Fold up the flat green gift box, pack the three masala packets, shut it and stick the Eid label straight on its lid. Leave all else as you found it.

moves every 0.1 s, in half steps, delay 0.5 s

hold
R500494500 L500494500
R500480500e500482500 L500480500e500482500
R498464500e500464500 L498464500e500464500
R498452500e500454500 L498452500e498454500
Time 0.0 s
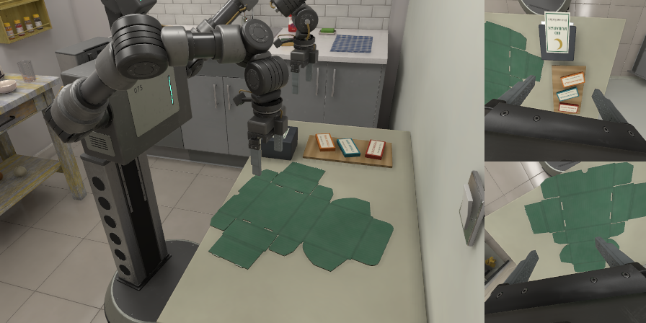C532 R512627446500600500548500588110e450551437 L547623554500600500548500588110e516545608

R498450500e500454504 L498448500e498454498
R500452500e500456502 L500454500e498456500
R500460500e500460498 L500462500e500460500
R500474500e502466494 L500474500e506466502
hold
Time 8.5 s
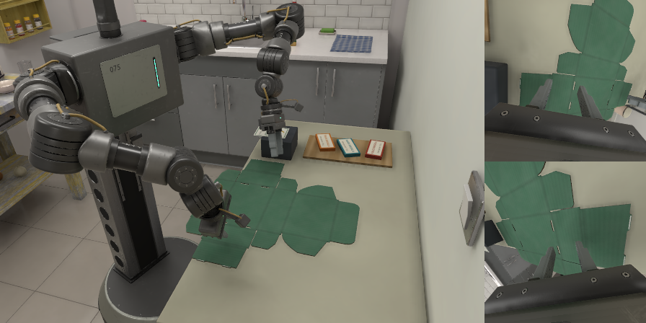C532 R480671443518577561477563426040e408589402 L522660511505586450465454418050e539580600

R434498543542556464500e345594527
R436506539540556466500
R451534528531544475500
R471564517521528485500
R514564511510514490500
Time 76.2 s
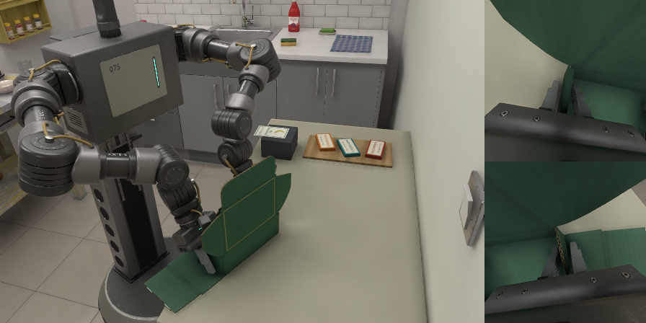C532 R478681411537588470437500423020e406594401 L513678447539584463430501429026e512588519

R469412521502510500500e492420502
R456446492518504495500
R444482459535500488500 L500500498
R433502439543496484500
R433500437543494482500
R434498443543496482500
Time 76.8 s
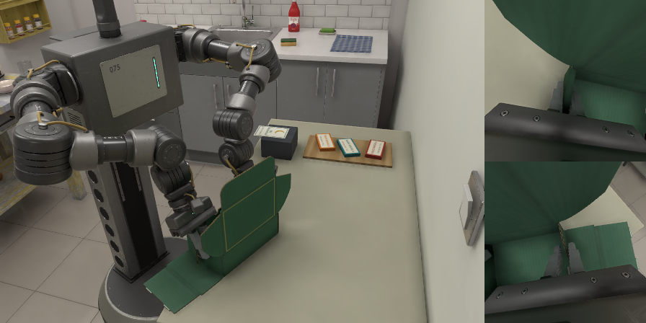C532 R474666415535588468432500426014e405581402 L513678447538585463431500428009e512588519

R438498449541496484500
R440510449539494484500 L502500504
R440526447537494484500e421526510
R440540449535494482500e442524509
R446542456531494483500e464530506
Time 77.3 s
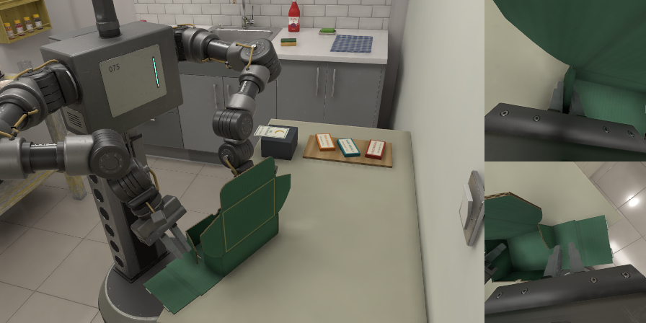C532 R458662403546589498435531431014e365588392 L513678446538585463431500428009e512588519

R467528475518496491500e484524505
Re496510504
hold
hold
hold
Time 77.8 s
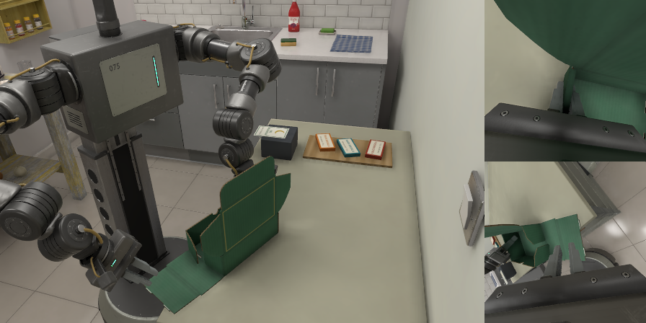C532 R442668390558576529446562444014e346595393 L513678447538585463431500428009e512588519

hold
R511502527483472481540
R522504555466444460540
R523506567458436454540
R521506567458436454539
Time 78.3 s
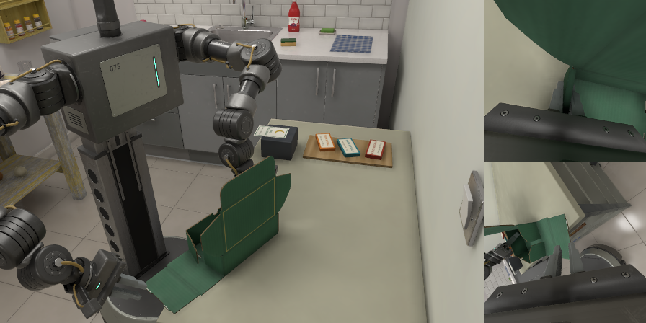C532 R439670388559573534448567446014e345596394 L513678447538585463431500428009e512588519

R521504567460434454500e516506497
R521506567460434454500e524506495
R523506567458434452500e528506495
R521508567460438454500e532504495
R527506569466444460500e544504494
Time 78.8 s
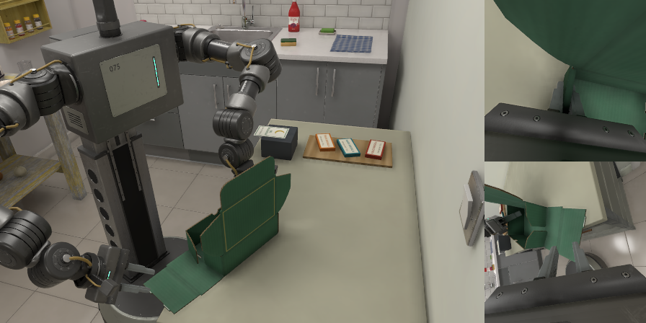C532 R443671399564566540492558419043e345599394 L513678447538585463431500428009e512588519

R535508566473456469500e546510496
R543508560485474481500e546512498
R550506556494490494500
R548500548
R540500542
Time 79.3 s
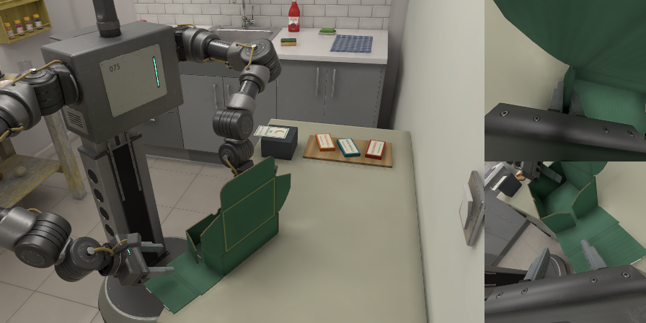C532 R449673417561557555559514421060e353600393 L513678447538585463431500428009e512588519

R523500525
R508500508
hold
hold
R500500500500500500495
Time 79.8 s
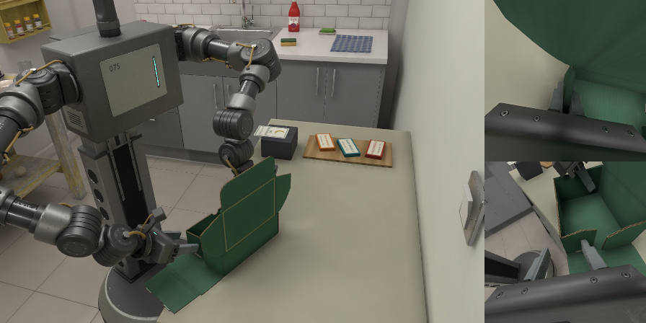C532 R461674432558556560572500431060e365603392 L513678447538585463430500428009e512588519

hold
hold
R498498500500500500495
hold
R500500500500500500495
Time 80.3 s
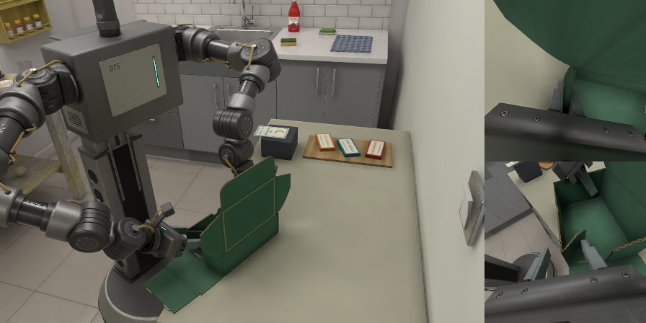C532 R463674434558556560572500431060e366604392 L513678447538585463430500428009e512588519

hold
R500500502500500500495
hold
R500500502500500500495
hold
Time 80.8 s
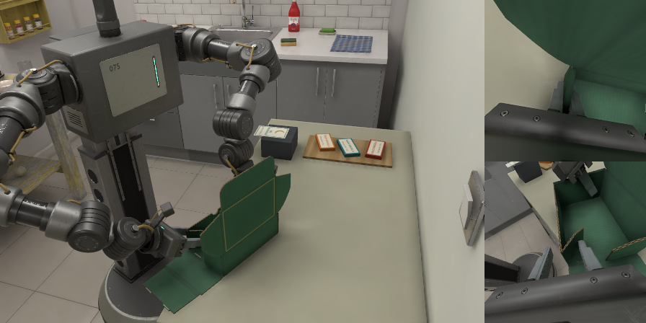C532 R463674434558556560572500430045e366604392 L513678447538585463430500428009e512588519

R500500500500500500495
hold
R500500500500500500495
hold
R498500502500500500495
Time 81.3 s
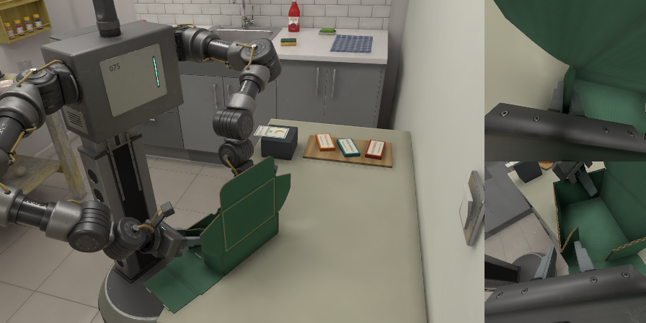C532 R463674434558556559572500430035e366604392 L513678447538585463430500428009e512588519

hold
R500500500500500500495 L500500500500498500500
hold
R500498500500500500495
hold
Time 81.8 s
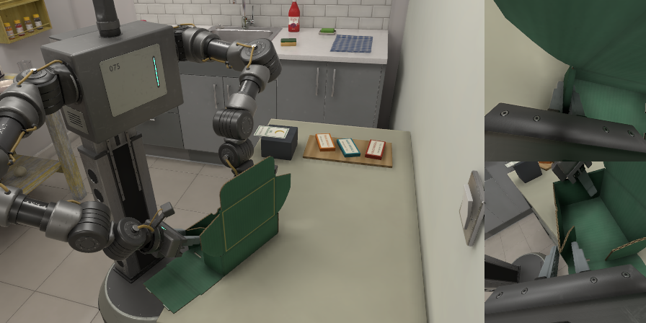C532 R463674434558556559572500430021e366604392 L513678447538585463430500428009e512588519

R500500502500498500497
R500500502
R500500502500500500497
hold
hold
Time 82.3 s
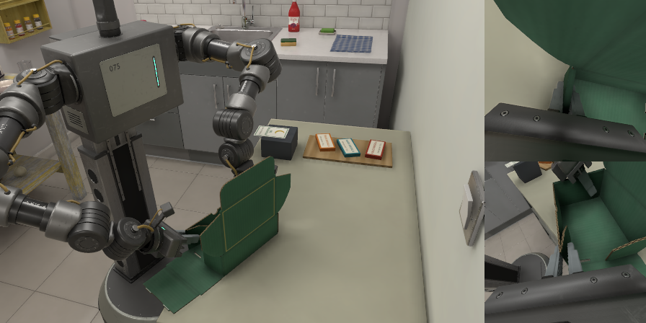C532 R463674434558556559572500430011e366604392 L513678447538585463430500428009e512588519

hold
hold
R500500502500498500516
hold
hold
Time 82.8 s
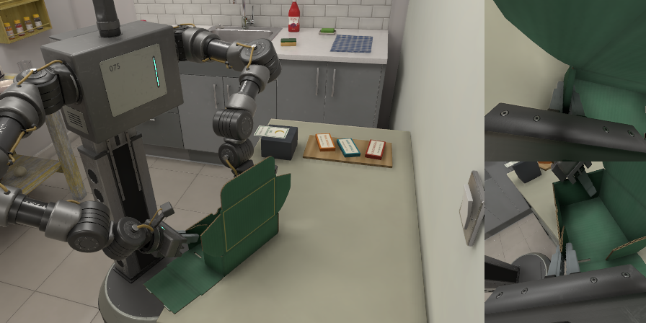C532 R463674434559556559571499430006e366604392 L513678447538585463431500428009e512588519

hold
hold
hold
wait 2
R483496479500500500492
R464494456
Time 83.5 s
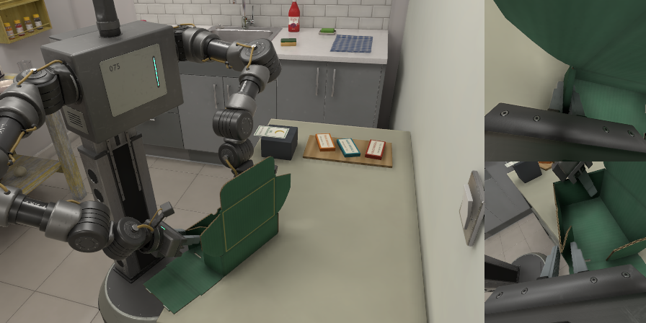C532 R463674434558556559572499430022e366604392 L513678447538585463431500428009e512588519

R453490436
R453484424
R454486414500500502500
R454492410498500504500
R452496410
R452500408496500504500
R452502406496498504500
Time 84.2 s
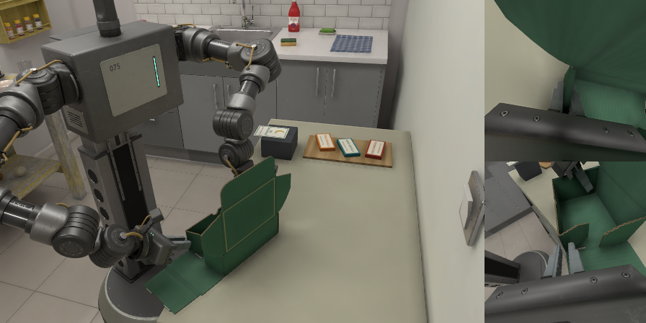C532 R456673423558556559572499430014e358601392 L513678447538585463431500428009e512588519

R456502414496498504500
R472500447
hold
R500500500
hold
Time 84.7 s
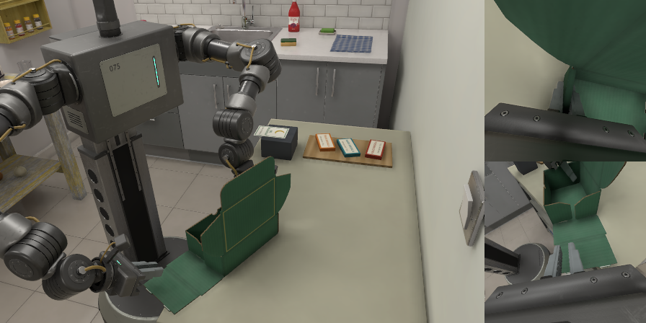C532 R443671399557558558572500430014e354597392 L513678447538585463431500428009e512588519

R502504500
R504518498 L502498502496500504500
R506532496498500502500 L502498502492500508500
R508538496 L502500502492500510500
R514538503498500502500 L502500502492500510500
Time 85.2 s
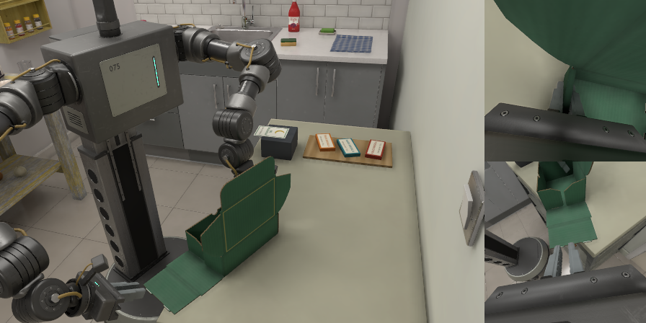C532 R438671389556560558572500431014e356595392 L513678447538585463431500428009e512588519

R531524523 L502498502494500506500
R546506544500502504500
R534490536501514518500e508482496
R513480517503526532500
R506470508502532538500 L498498500504500496500
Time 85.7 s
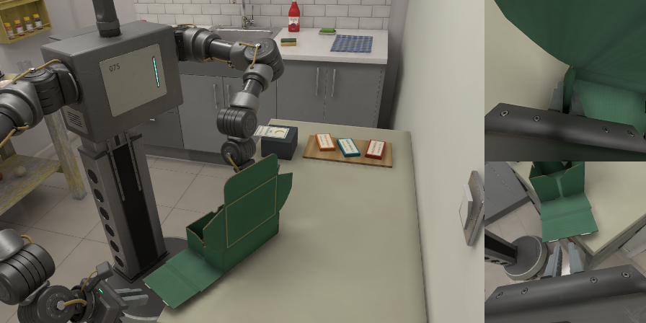C532 R439678388555561557572500431014e360600392 L514678447534585459431493428009e516589523

R510466510500534538500 L498498498506500492500
R513464513500536536500 L496500498508500492500
R517462515498540534500 L496500498508500492500
R521462517497542530500
R521462519495544528500
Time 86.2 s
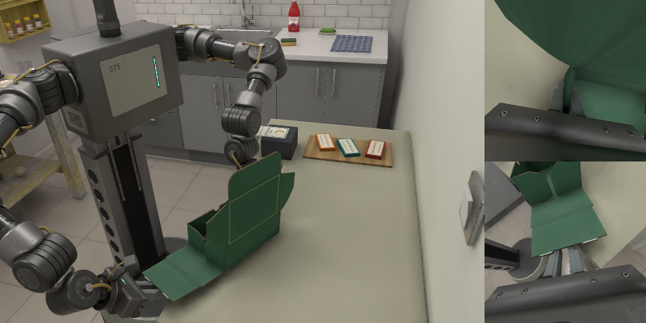C532 R447678395551569551562512422014e362595392 L514678447533585458431491428009e516589524

R523462521493544526500
R527464523493546524500 L498498500500502500500
R529468523491548520500 L496500498
R531470523487548515500 L496500498
R533472525485550513500e558464509
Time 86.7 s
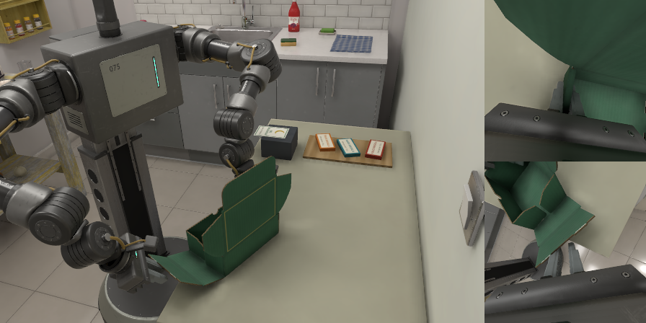C532 R450668399542584533524525406014e364587392 L514678447538585464431500427009e512588519

R535474530486550509500e573462515
R537476532484548505500
R537476534482548501500
R535478534480548497500
R533480533480544495500e596460542
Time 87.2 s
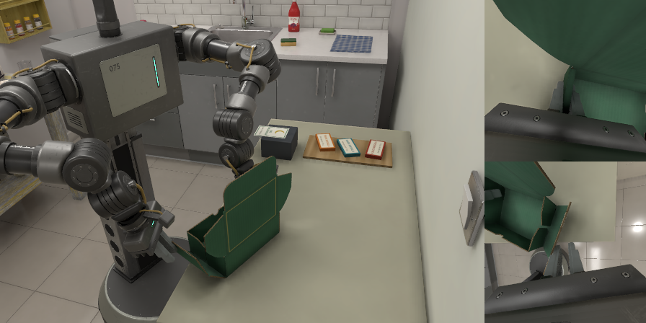C532 R457659404535593508478517404014e375578393 L514678447539585464432500427009e512588519

R521488523486528495500e567466533
R508496508
R500500500500502500500
hold
hold
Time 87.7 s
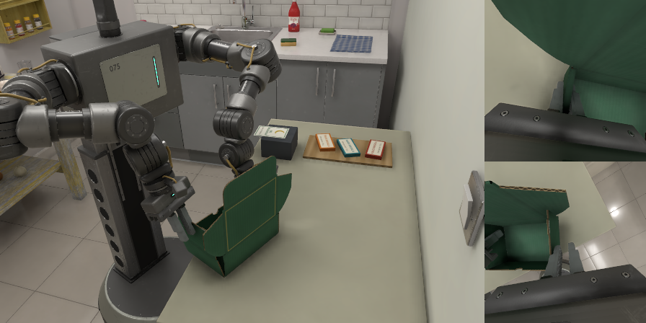C532 R466653413530593479438502422014e398569400 L513678447538585463431500428009e512588519

hold
R502498504
R502498504 L500498502
L500498502
hold
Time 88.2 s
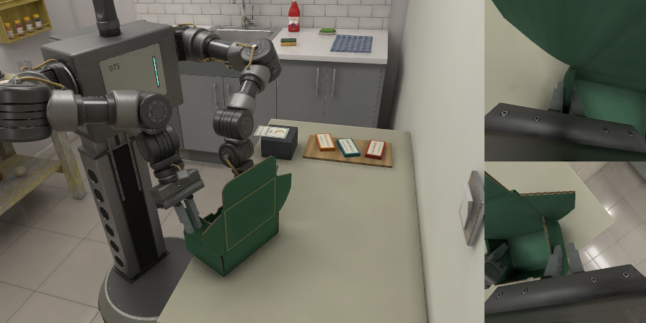C532 R468652414529591472431500428013e401567402 L513678447538585463431500428009e512588519

hold
L500500500
R492500496498500498540
R479500487498498498540e476484495
R488504493498498498540e490480502
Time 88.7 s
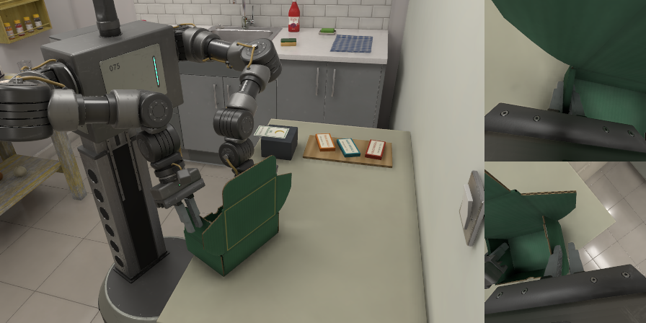C532 R468651415529591472431500427014e402567402 L513678447538585463431500428009e512588520

R517510513498500498540
R541522528498500500529
R549536526498500498500
R547544516498500496500
R538550506496500494500
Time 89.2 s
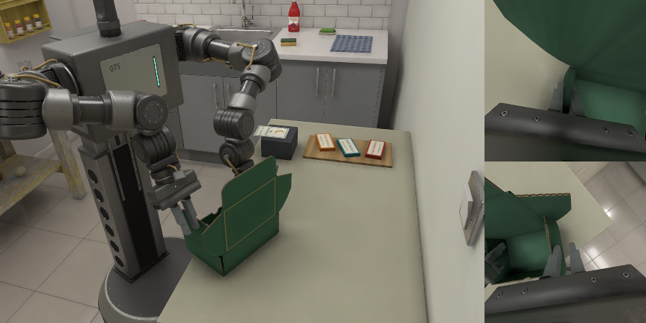C532 R466652413531591471432500427030e399565402 L513678447538585463430500428009e513588520

R526552491492500492500
R519550479490500490500
R513546473492500492500
R507538478494500496500
R503536484496500496500
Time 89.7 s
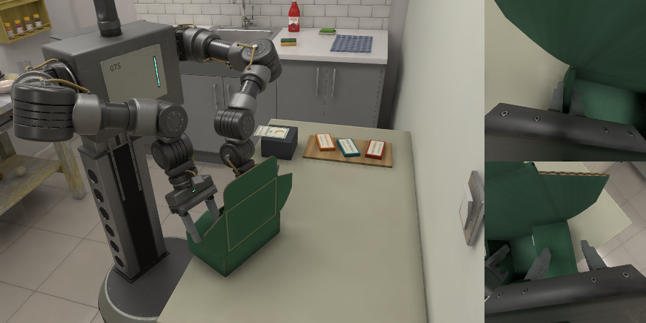C532 R477661418533589469432500427059e411572406 L514678447538585464431500427009e512588519

R501538486
R499530488
R500514494
hold
hold
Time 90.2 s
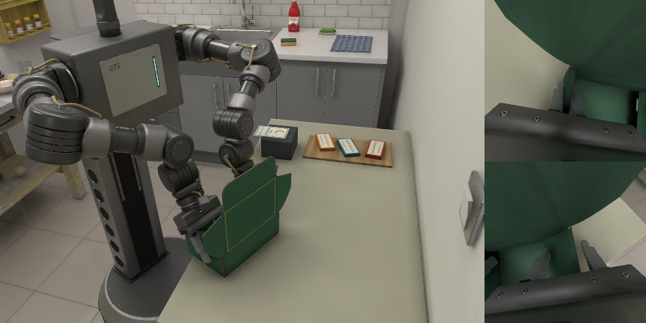C532 R480673413538585464432500427059e412582405 L513678447538585464431500427009e512588519

hold
R496500496498502500460
R492498492498502500460
R494496494500500500460
R498494498
R498494498500500500460
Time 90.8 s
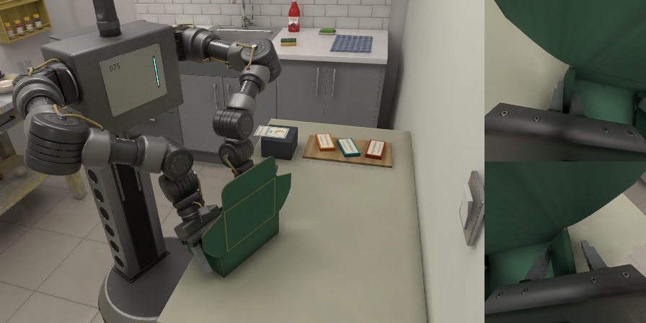C532 R480676412539585464432500427060e412585404 L513678447538585463431500428009e512588519

R498498498498500500469
hold
R496502496
R498500498498500502500
hold
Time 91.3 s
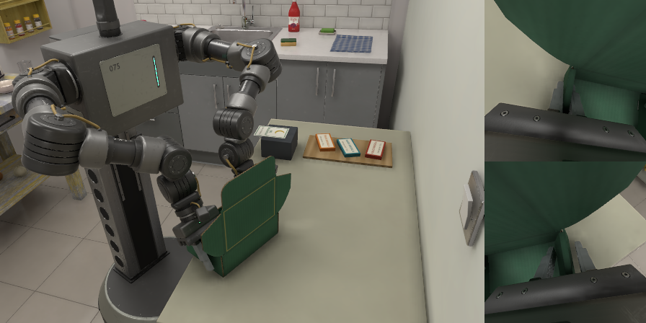C532 R480676411539585464432501427025e410585404 L513678446537585463431499428009e512588519

hold
R500506502500500500497
R500514500498500502500
R498518498490498510500
R496520496479498515506
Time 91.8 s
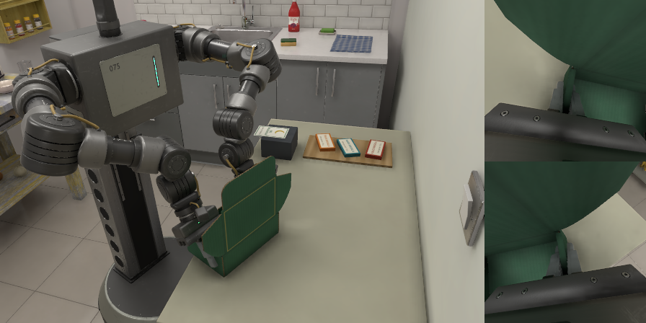C532 R479676410539585464431500427009e410585404 L513678447538585464431500428009e512588519

R496524492471500521500
R496528492469502523506
R496538494477502517506
R496546496488502509506
R496548496494502506506
